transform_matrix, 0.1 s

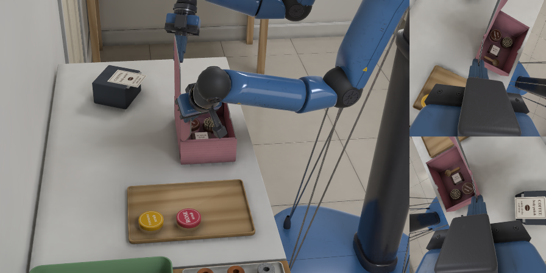R 538 -153 184, 19 61 -77, 96 -29 0, 2. L 539 148 184, 19 -62 -76, -95 -30 0, 2. Base. Camera 665 1464 1072, -10 -81 -58, -99 12 2
right matrix: 0.225 0.956 0.189 0.538 0.734 -0.294 0.612 -0.153 0.641 0.001 -0.768 0.184; gripper: 0.002
left matrix: 0.227 -0.955 0.192 0.539 -0.729 -0.297 -0.616 0.148 0.645 -0.001 -0.764 0.184; gripper: 0.002
base: 0.000 0.000 0.000

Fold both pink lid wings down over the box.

right matrix: 0.379 0.869 0.318 0.528 0.667 -0.495 0.557 -0.148 0.641 0.001 -0.768 0.184; gripper: 0.000
left matrix: 0.381 -0.867 0.320 0.528 -0.668 -0.498 -0.553 0.143 0.639 -0.003 -0.769 0.184; gripper: 0.000
